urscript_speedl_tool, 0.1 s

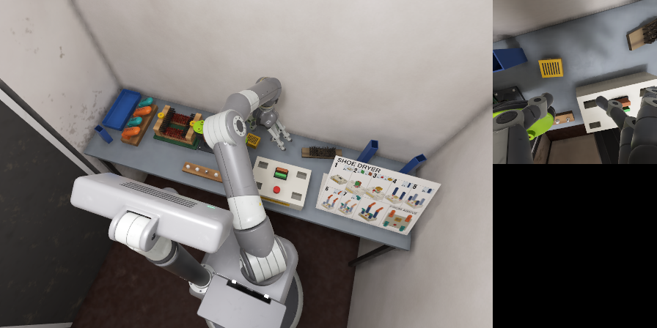R 71 1187 745, -3 99 -11, 83 -4 -56, 78, tips 0 -52 176, 30 122 159, 0 49 178, -30 124 157. Base. Camera 1368, -1 90 44, 100 1 0

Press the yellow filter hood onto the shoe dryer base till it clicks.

speedl(in_tool([0.034, -0.173, 0.051, 0.01, 0.02, 0.05]), a=5)
rq_move(123)
set_thumb([0.000, 0.000, 0.000])
set_index([0.000, 0.000, 0.000])
set_middle([0.000, 0.000, 0.000])
set_ring([0.000, 0.000, 0.000])
set_base([0.000, 0.000, 0.00])
